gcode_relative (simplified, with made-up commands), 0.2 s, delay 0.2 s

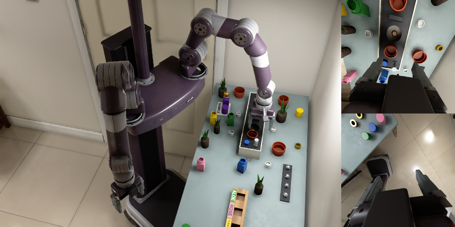R 299 -405 1053, 0 0 -100, 0 -100 0, 94. L 373 300 949, 1 0 -100, 87 50 1, 81. Base. Camera 954 -762 2210, -53 47 -71, 70 71 -5

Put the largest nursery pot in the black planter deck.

T1 G91 G1 X0.3 Y0.1 Z-0.1
T2 G91 G1 X35.0 Y15.2 Z-20.6
